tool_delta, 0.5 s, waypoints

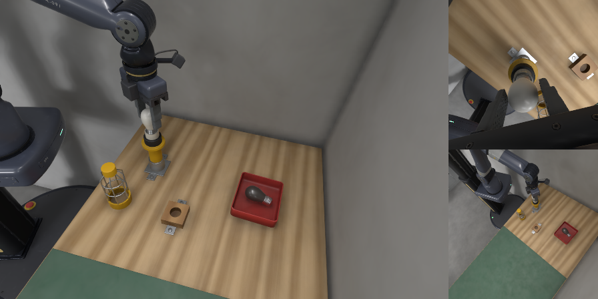R -154 418 501, 0 100 0, 73 0 -69, 49. Camera 604, 5 72 70, 100 -7 0

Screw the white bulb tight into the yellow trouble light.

R500500500499500374500
